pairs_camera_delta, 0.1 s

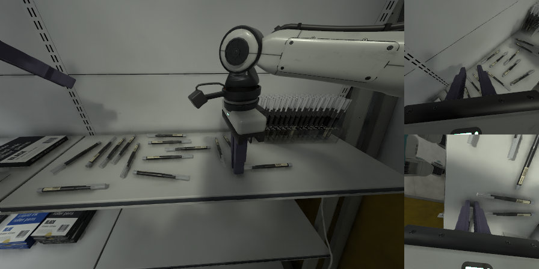R 92 83 352, 10 85 52, -9 -51 85, 10. L -318 -124 309, 39 25 89, 86 26 -45, 30. Base. Head 13 31. Camera 1366, 0 -86 -51

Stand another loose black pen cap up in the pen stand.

R: position x=+0 y=-3 z=-2 rotation rx=+0.3 ry=+0.1 rz=+0.3 grip=-10 | L: position x=+0 y=+0 z=+0 | base forward=+0 left=+0 turn_left=+0.0
